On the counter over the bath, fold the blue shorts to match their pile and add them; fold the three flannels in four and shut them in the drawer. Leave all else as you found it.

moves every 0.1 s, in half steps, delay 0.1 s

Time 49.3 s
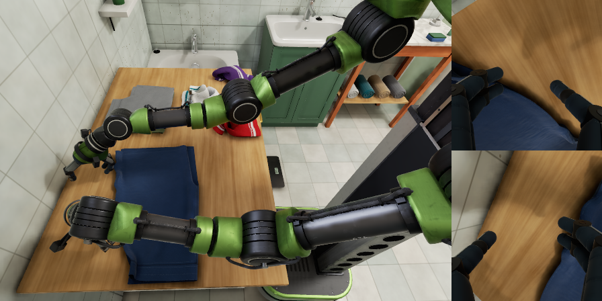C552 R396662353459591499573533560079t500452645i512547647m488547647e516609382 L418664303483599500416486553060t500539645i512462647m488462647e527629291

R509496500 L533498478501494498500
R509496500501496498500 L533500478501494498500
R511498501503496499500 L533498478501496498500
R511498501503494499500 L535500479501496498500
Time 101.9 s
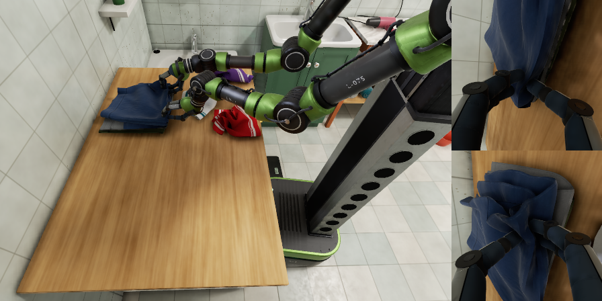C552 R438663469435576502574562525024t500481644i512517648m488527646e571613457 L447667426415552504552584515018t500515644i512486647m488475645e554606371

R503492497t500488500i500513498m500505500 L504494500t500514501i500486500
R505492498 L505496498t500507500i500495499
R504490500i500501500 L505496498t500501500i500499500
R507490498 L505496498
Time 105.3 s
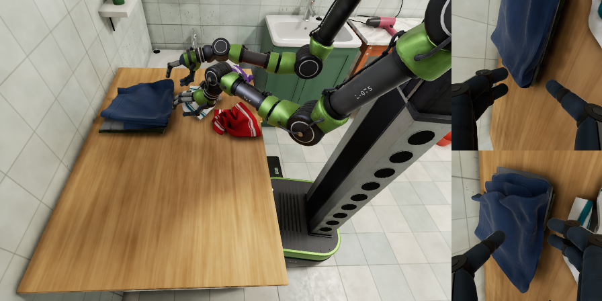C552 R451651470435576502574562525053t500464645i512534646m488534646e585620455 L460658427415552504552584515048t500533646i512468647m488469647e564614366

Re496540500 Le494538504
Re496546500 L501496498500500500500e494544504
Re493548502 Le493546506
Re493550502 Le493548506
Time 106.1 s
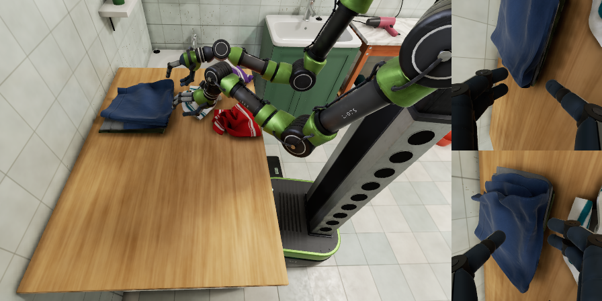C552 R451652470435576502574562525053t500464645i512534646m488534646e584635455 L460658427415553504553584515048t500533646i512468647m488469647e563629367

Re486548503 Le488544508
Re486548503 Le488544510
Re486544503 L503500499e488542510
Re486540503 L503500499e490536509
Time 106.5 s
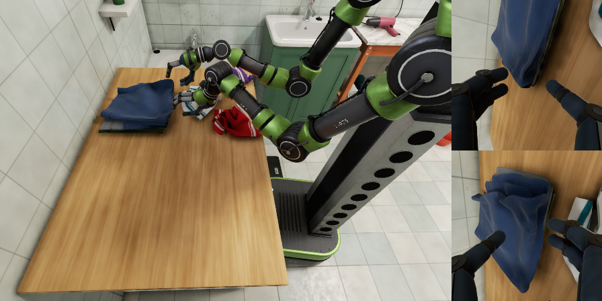C552 R451651470435576502574562525053t500464645i512534646m488534646e582643456 L460658427415553504553584515048t500533646i512468647m488469647e562637368

Re489532502 Le491530507
Re490526503 Le491522507
R501500498
Re495512502 L501500498e494510504
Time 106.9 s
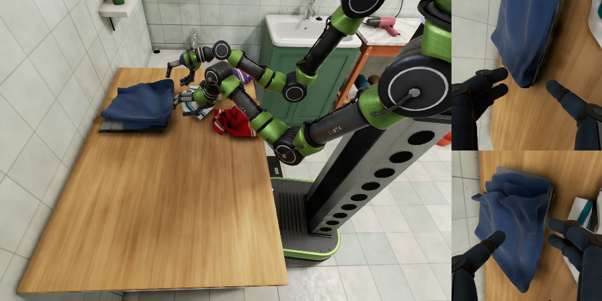C552 R451651470435576502574562525053t500464645i512534646m488534646e580649456 L460658427415553504553584515048t500533646i512468647m488469647e560643369

hold
hold
R503498499
hold
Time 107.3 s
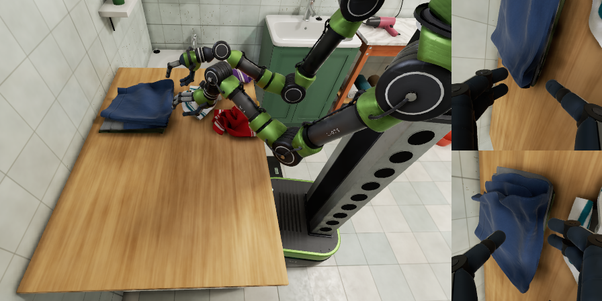C552 R451652470435576502574562525053t500464645i512534646m488534646e579651456 L460658427415553504553584515048t500533646i512468647m488469647e560644370

hold
R495498496 L497496497
R488496493500498500500 L491492496
R480494490 L482488496
R474492490 L476488495
R468490488503498499500 L472486494
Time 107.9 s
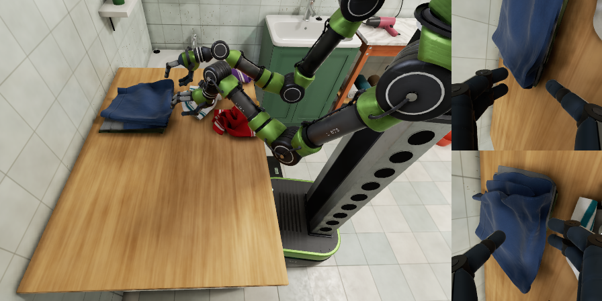C552 R449651469435576501574562526053t500464645i512534646m488534646e577650457 L459657427415553504553584515048t500533646i512468647m488469647e559644370

R462490488503496499500 L468484494
R458492486501496498500 L466484494
R454494485501496498500 L464486493
R448494485501496498500 L462488492
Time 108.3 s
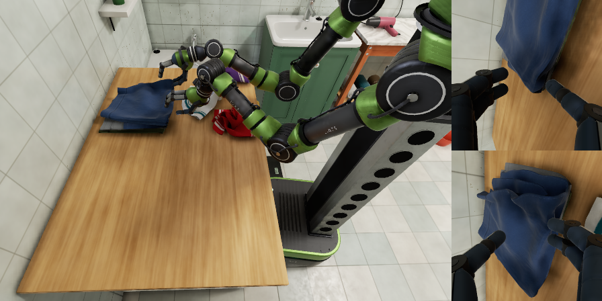C552 R443650467436577501574561528053t500464645i512534646m488534646e571648457 L453655426415553504553584515048t500533646i512468647m488469647e555641371

R444494485501496498500 L462490492
R441494486501496498500 L462490494
R439496486501496498500 L463494495
R435496486501496498500 L465496497
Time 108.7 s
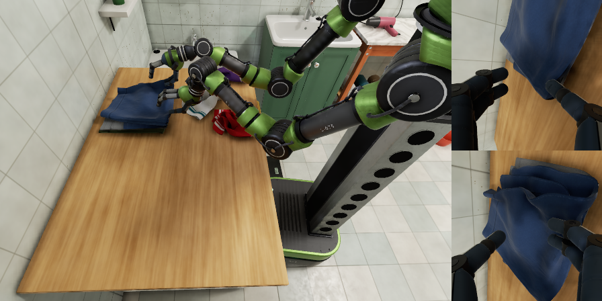C552 R433649465437578499574560529053t500464645i512534646m488534646e562644458 L446654425415553504553584515048t500533646i512468647m488469647e550639372

R430498487 L465500495
R423502488 L467506496
R421510489 L467514496
R422514492 L474520496
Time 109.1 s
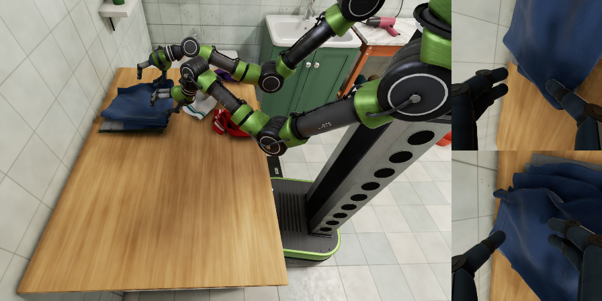C552 R421650463438579498574559531053t500464645i512534646m488534646e552638458 L440654425415553504553584515048t500533646i512468647m488469647e546636373

R430518493 L478522496
R447520493 L488524498
R464522493 L496524499
R477524493 L501522498
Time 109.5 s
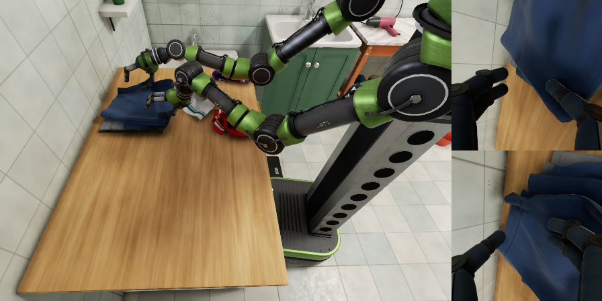C552 R408653462438579498574559531053t500464645i512534646m488534646e541629458 L435658425415553504553584515048t500533646i512468647m488469647e544634374

R485526494 L503522499
R491526496 L503522499
R494528498 L503522499
R497528497 L503520499
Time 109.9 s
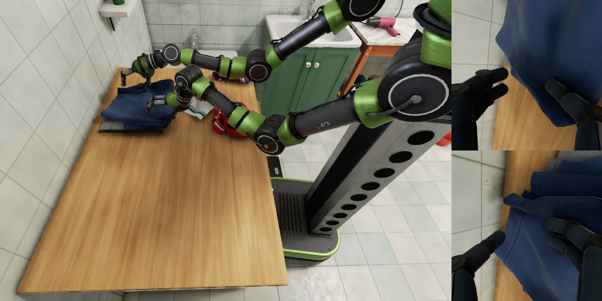C552 R404658462438578498574559531053t500464645i512534646m488534646e538626458 L435662425415553504552584515047t500532646i512468647m488469647e544635373

R497524497 L501520498t500502500
R499522497 L501520498
R501518498 L499520497t500506501
R501514498 Lt500509502
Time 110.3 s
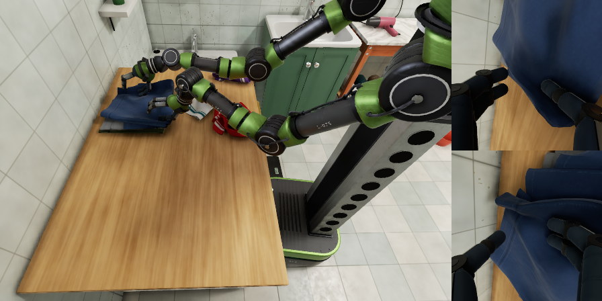C552 R403662461438578498574559531053t500464645i512534646m488534646e537625458 L436664425415553504553584515041t500527644i512468647m488469647e545635373

Rm500502501 Lt500511502
Ri500501501 Lt500514502
Rm500504501 Lt500515503
Lt500517503
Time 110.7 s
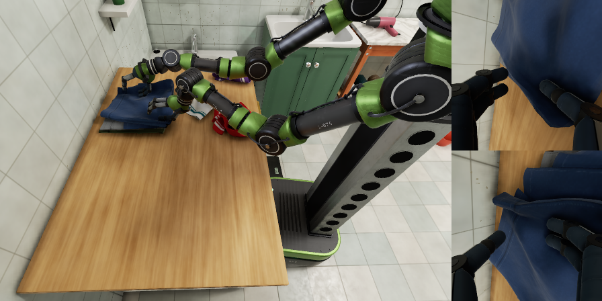C552 R403663461438578499574559531052t500464645i512534646m488532646e537625458 L436664425415553505553584515040t500525644i512468647m488469647e545635373

Rm500504501 Lt500518503
Ri500501500m500505501 L499516497t500518502
Lt500519502
Rm500505501 Lt500520502
Lt500521502
Ri500502500m500506501 Lt500522502
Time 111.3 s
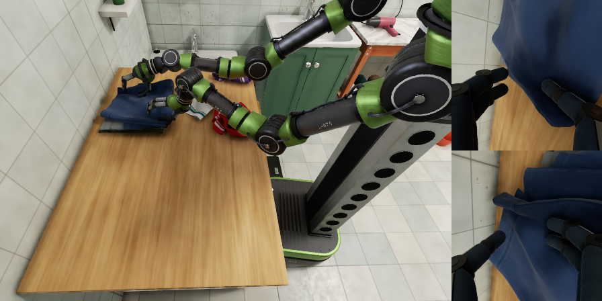C552 R403663461438578499574559531053t500464645i512534647m488533647e536625458 L435663425415553505553584515043t500528645i512468647m488469647e544635373

R501504498 L499516497t500523502
R501500498 L499512497t500523501
R501498498m500506501 L501510498t500524501
R501496498 L501508498
R501496498 L503508499t500522501
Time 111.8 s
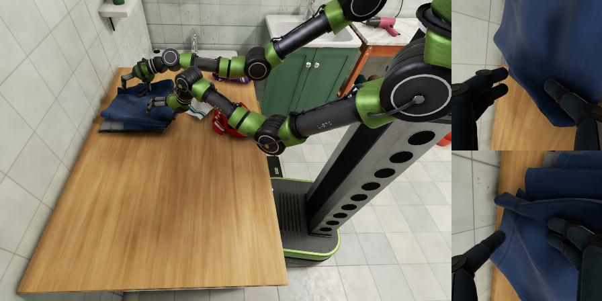C552 R403662461438579499574559531054t500464645i512535647m488535647e536625458 L435663425415553505553584515046t500532645i512468647m488469647e544635373

R500498496i500500499 Lt500522501
R498498493
R495500490i500499500m500503500
R494500487 Lt500519500
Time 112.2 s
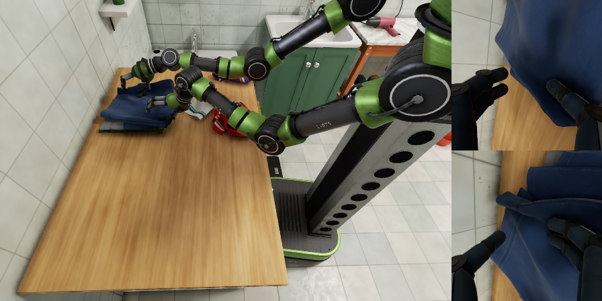C552 R403662461438579499574559531055t500464645i512535646m488537647e536625458 L435662425415552504552584515049t500535646i512468647m488469647e544635373

R490500486m500501499 Lt500518500
R490500486m500500499
R490500486500500500500m500499499 Lt500517499
R490500486m500499500
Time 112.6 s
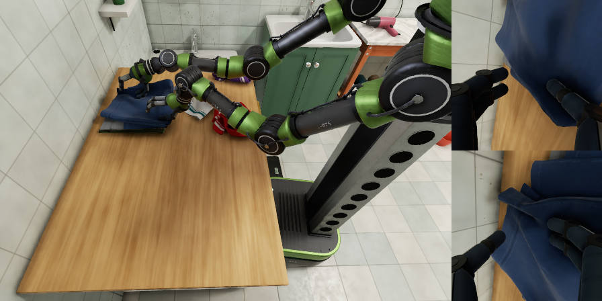C552 R401662458438579499574559531055t500464645i512535647m488537646e535623457 L435662425415552504552584515049t500535646i512468647m488469647e544635373

R490500486m500499500 Lt500516500
R490498486m500498500
R492498486m500498501
R493498489
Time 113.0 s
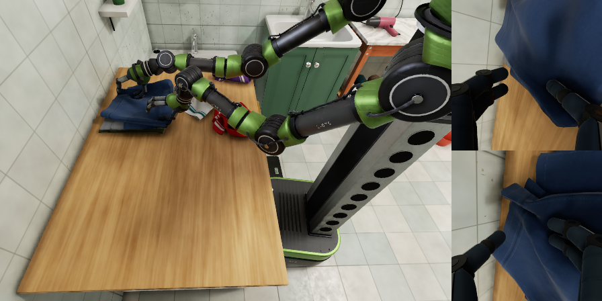C552 R399662456438579498575559531054t500464645i512535647m488536646e533621456 L435662425415552504552584515049t500534645i512468647m488469647e544635373

R495500490 Lt500515501
Rm500499500
R500498496m500499500
hold
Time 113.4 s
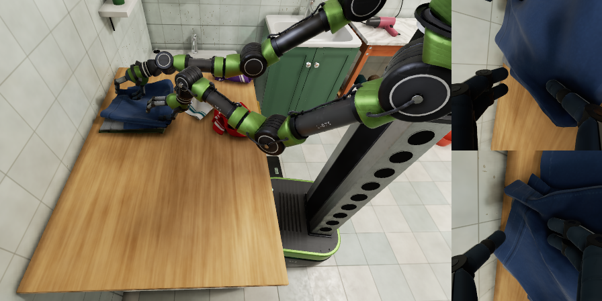C552 R398662455438579498574559531054t500464645i512535647m488534647e532619456 L435662425415552504552584515049t500534645i512468647m488469647e544635373

Lt500515501
hold
Lt500514501
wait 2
R502500501
Lt500514501
hold
Rm500500499
hold
Lt500514501
hold
Lt500513501
R501498503m500501501
R502498507
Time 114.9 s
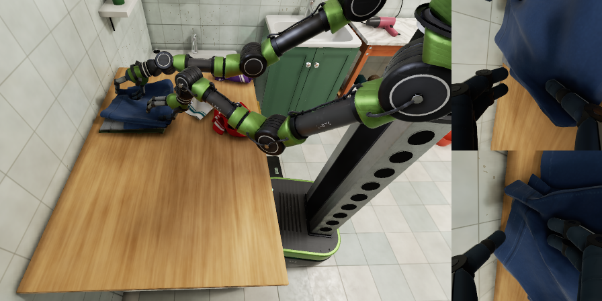C552 R398662455438579498574559531053t500464645i512535647m488534646e531619456 L435662425415552504552584515048t500533646i512468647m488469647e544635373

R503498510
R504498512
R505500515
R504500517
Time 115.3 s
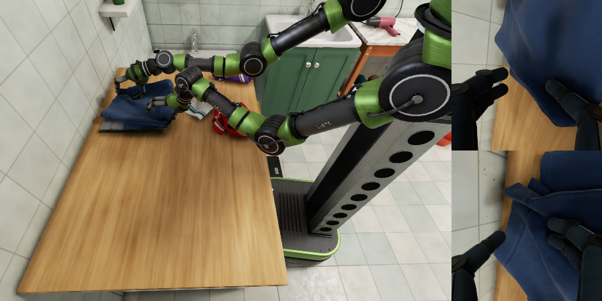C552 R398662456438579498574559531054t500464645i512535647m488534647e531619456 L435662425415552504552584515048t500533646i512468647m488469647e544635373

R504500517
R503498516
R503498514
R503498514
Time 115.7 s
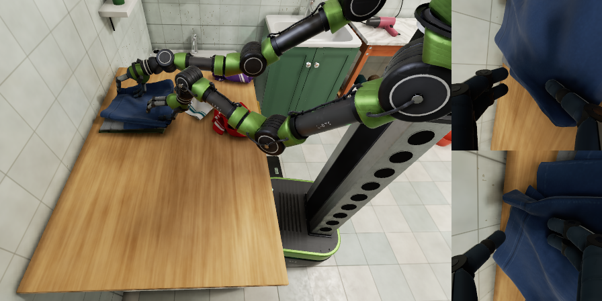C552 R398662459438579498574559531053t500464645i512535647m488534647e532619458 L435662425415552504552584515048t500533646i512468647m488469647e544635373

R504498512 L503508499
R505498510 L503502499
R506492507 L503496499t500513501
R509484505 L504488500
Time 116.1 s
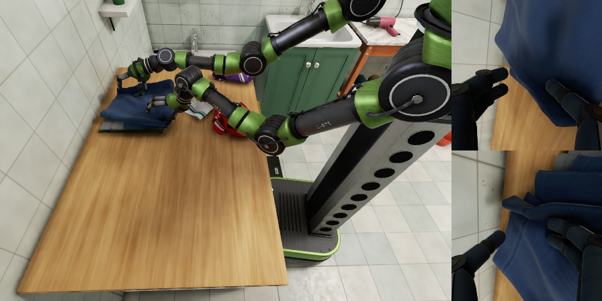C552 R399662462438579498574559531053t500464645i512534647m488534647e532620459 L435662425415552504552584515048t500534646i512468647m488469647e544635373

R512474502m500501500 L509480499
R519466501 L513470499t500508500
R529458498 L520464499t500505500
R539454498 L526460499t500500499
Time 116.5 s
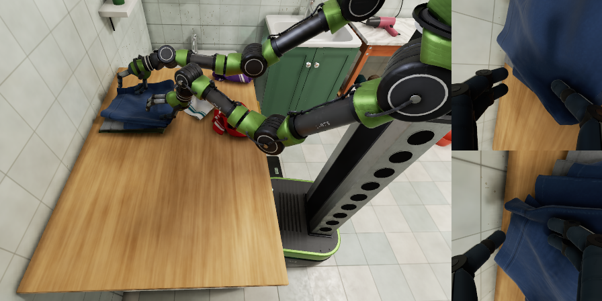C552 R400659463438579498574559531054t500464645i512534647m488535647e534622459 L436659425415553504553584515057t500542646i512468647m488469647e544635373

R554452499 L537462497t500494500
R566454499 L549466495t500491499
R578458502 L560472493t500491500
R585466502 L569478492
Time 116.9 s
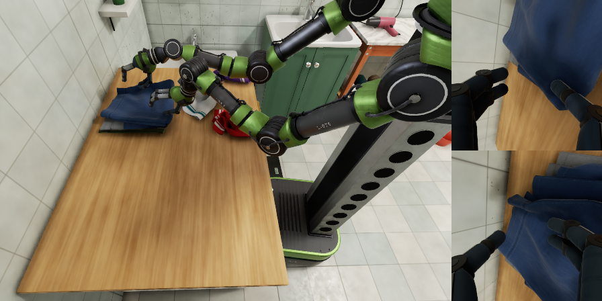C552 R408651463438579498574559531054t500464645i512534647m488535647e541629459 L441653425415553504553584515053t500539646i512468647m488469647e547636373

R589474502 L574484491t500497500
R587482501 L572490491
R578488502 L563496492
R561492502 L548498492
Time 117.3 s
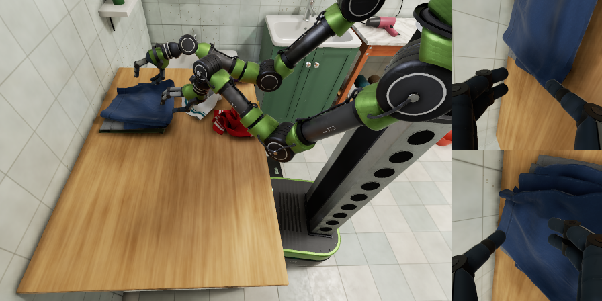C552 R422646463438578499574559531054t500464645i512534647m488535647e552638458 L453650423415552504552584515048t500533646i512468647m488469647e554641371

R538496501 L529500496
L513500499
R505500498
hold
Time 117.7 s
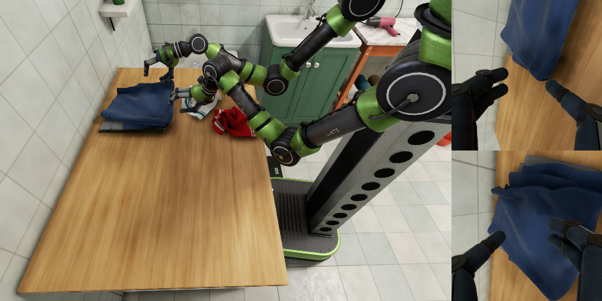C552 R430646463438578498574559531054t500464645i512534647m488535647e558642458 L459650423415552504552584515048t500533646i512468647m488469647e558644369

hold
hold
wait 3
R501500498e500492500 Le501492498
Re502486501 L503500499e503488497
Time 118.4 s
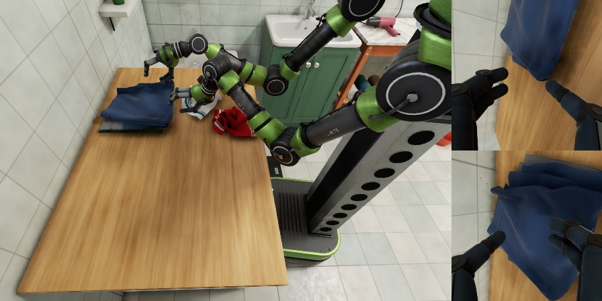C552 R430646463438579498574559531054t500464645i512534647m488535647e558642458 L459650423415553504553584515048t500533646i512468647m488469647e558644369

Re504480500 Le506482496
Re506476500 Le507478494
Re507470498 Le507472492
R503500499e509466499 Le509468493
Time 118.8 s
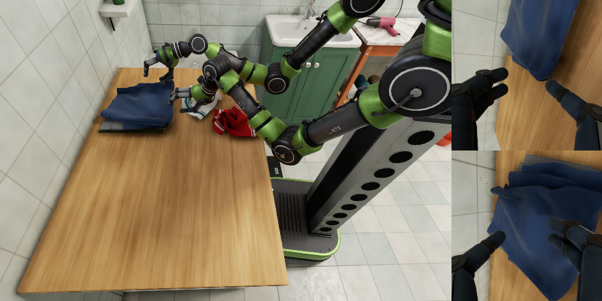C552 R430646463438579498574559531054t500464645i512534647m488535647e559640458 L459650423415552504552584515048t500533646i512468647m488469647e559641368

Re509462499 Le510464491
Re509458499 Le510460491
Re509454499 L501500498e510456491
Re507452498 Le510454491
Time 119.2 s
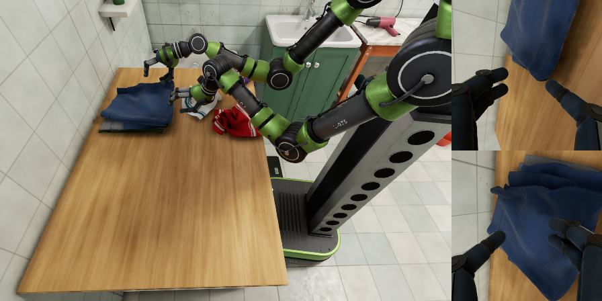C552 R430646463438579498574559531054t500464645i512534647m488535647e561634457 L459650423415552504552584515048t500533646i512468647m488469647e561635367

Re507452498 Le509454493
Re504452500 Le507454492
Re504452500 Le507454494
Re503450499 Le507452494
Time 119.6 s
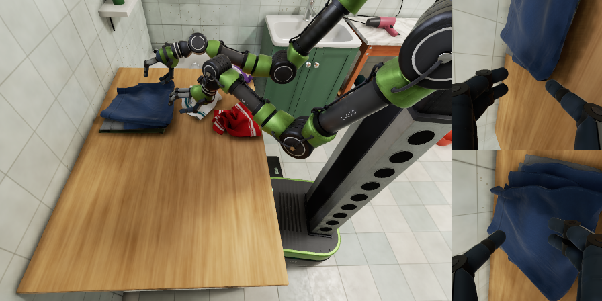C552 R430646463438579498574559531054t500464645i512534647m488535647e563626457 L459650423415553504552584515048t500533646i512468647m488469647e563628365

Re502448501 Le506450496
Re500446500 Le506450496
Re500446500 Le503450497
Re497446501 Le503450497
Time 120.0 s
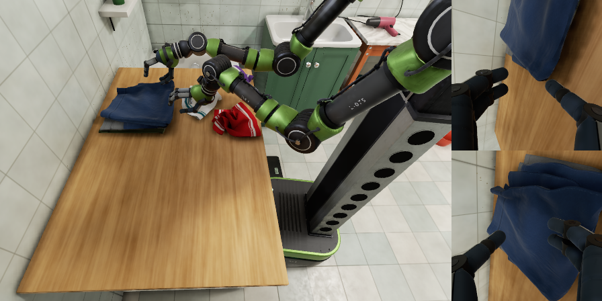C552 R430646463438579498574559531054t500464645i512534647m488535647e564617457 L459650423415553504553584515048t500533646i512468647m488469647e564619364

Re496448500 Le501452498
Re496454500 L503498497e500456500
R503496499e496462500 Le500464500
Re496470500 L503496499e498472499
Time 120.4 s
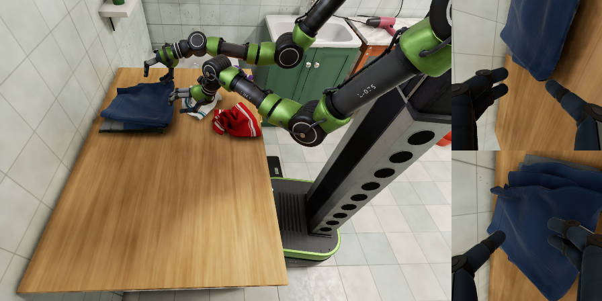C552 R430646463438579498574559531054t500464645i512534647m488535647e564609457 L459650423415553504553584515048t500533646i512468647m488469647e565611364

Re496476500 Le497478501
hold
hold
hold
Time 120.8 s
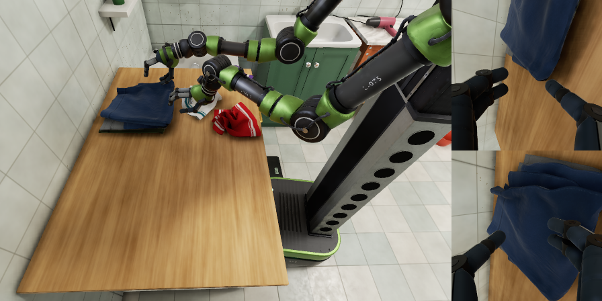C552 R430646463438579498574559531054t500464645i512534647m488535647e563604457 L459650423415552504552584515048t500533646i512468647m488469647e565607364

hold
B495499494
B482498480
B466497462
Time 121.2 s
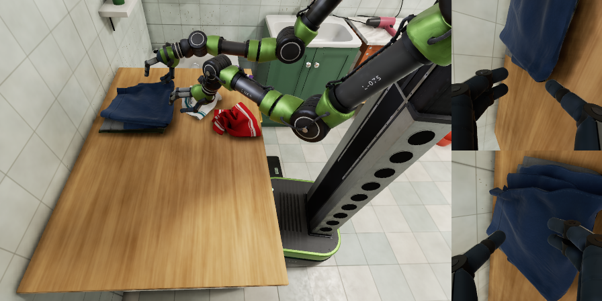C552 R432646465438579499575559530054t500464645i512534647m488535647e564604457 L460650424415553505553584514048t500533646i512468647m488469647e565607364

B455496450
B454495449
B461496458
B477497475
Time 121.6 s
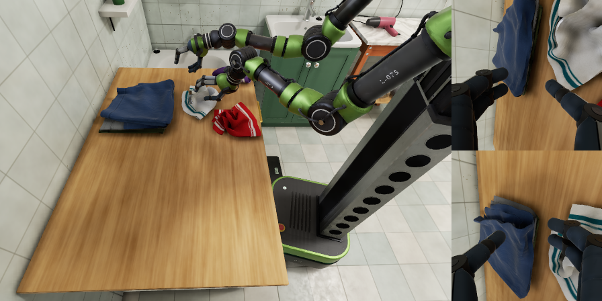C552 R463645490438578508578560520054t500464645i512534647m488535647e590605463 L486649445416552517554584507048t500533646i512468647m488469647e579607370

hold
hold
hold
hold
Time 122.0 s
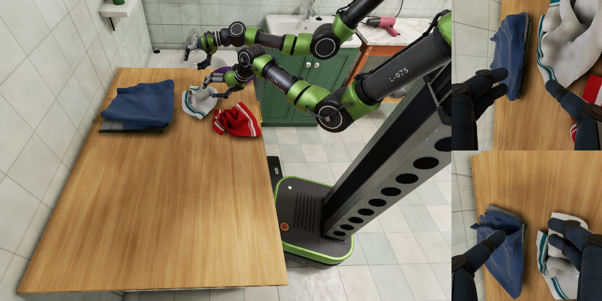C552 R467646493439579509579559518054t500464645i512534647m488535647e597604465 L488650448417553519555584505048t500533646i512468647m488469647e583607372

hold
hold
hold
hold
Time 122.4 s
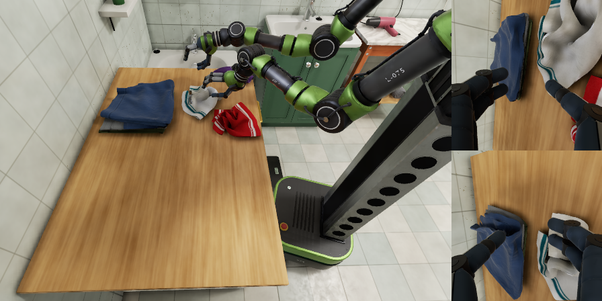C552 R469645494439578509579559517054t500464645i512534647m488535647e598605464 L490649449417552519554584505048t500533646i512468647m488469647e583607372

hold
hold
hold
hold
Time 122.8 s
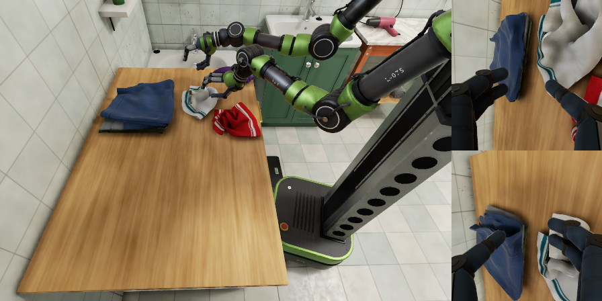C552 R467646494439579509579559517054t500464645i512534647m488535647e598604465 L488650449417553519554584505048t500533646i512468647m488469647e583607372

hold
R502498498 L502498498
Re493486503 Le495488503
Re491474502 L498502498e495478503
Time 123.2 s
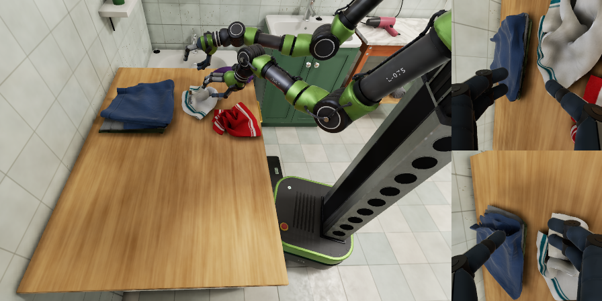C552 R468646494439579509579559518054t500464645i512534647m488535647e598604464 L489650449417552519554584505048t500533646i512468647m488469647e583607372

Re491464502 Le498466502
Re491458502 Le498460502
Re489450504 Le495454503
Re487446504 Le495450505
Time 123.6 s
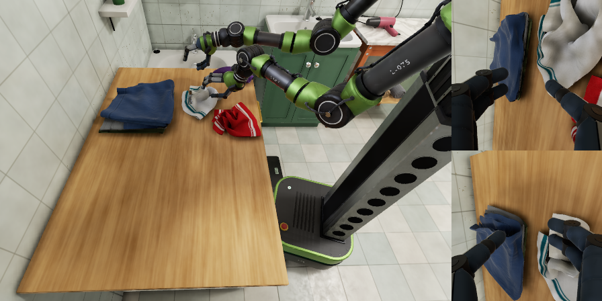C552 R467646494439579509579559518054t500464645i512534647m488535647e597599465 L489650449417553519554584505048t500533646i512468647m488469647e583603372

Re485442505 Le493446507
Re483440505 Le493444507
Re480438507 Le492446509
Re479442506 Le490448508
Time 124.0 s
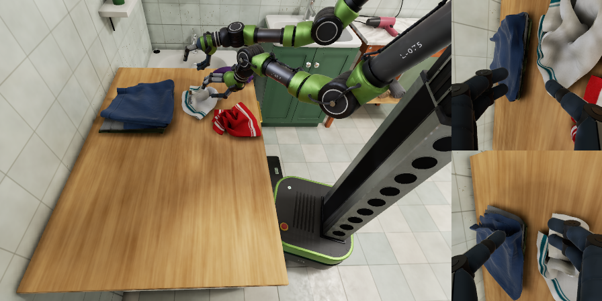C552 R468646494439579509579559517054t500464645i512534647m488535647e595590465 L489650449417552519554584505048t500533646i512468647m488469647e583594373

Re480448507 L502496498e490454508
R504496499e483456505 Le492462509
R502494498e485464505 L502496498
Re487476504
